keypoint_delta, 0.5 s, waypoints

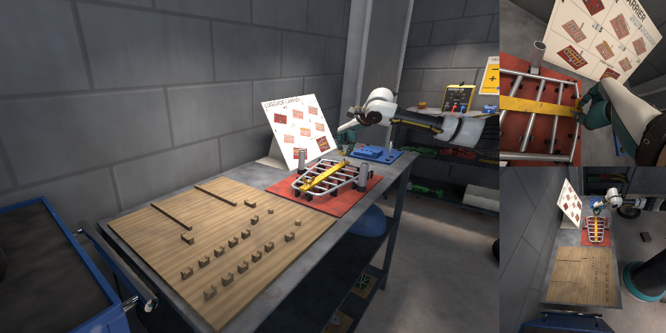R 355 303 930, 0 100 0, -45 0 89, 5, tips 16 32 124, 16 61 126, 7 44 68, -10 42 60, -21 40 55. Base. Camera 393, -1 36 93, 100 2 0

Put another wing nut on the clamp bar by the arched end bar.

R503513502497501504502501495t500506499i501494498m500500499r500500500l500500500 B500500500
